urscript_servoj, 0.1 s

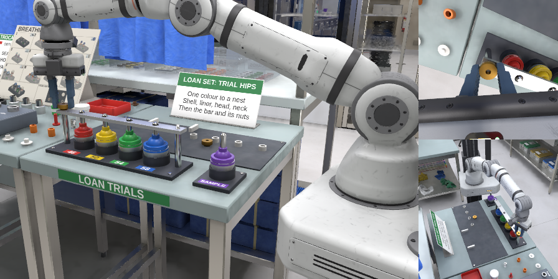R joints -14 62 35 0 83 66, 781 177 113, 0 -1 -100, -79 -61 0, 27. Torso joints 421. Camera -105 752 359, 57 -76 -32, -80 -60 2
servoj([-0.2431, 1.0774, 0.6140, -0.0064, 1.4485, 1.1600])
rq_move(192)
set_torso([0.421])

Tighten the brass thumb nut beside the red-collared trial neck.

servoj([-0.2406, 1.0737, 0.6196, 0.0013, 1.4436, 1.2787])
rq_move(215)
